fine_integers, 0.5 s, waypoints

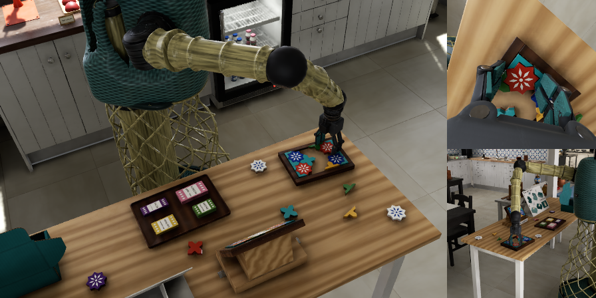R 693 -35 822, 0 0 -100, 85 -53 0, 71. Base. Camera 757 -1415 2134, -25 67 -70, 95 29 -6
69266,-3498,82242,27497,15183,7,7079,0,0,0

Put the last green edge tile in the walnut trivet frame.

71992,-7938,85271,27323,15590,-64,5113,3,0,-1
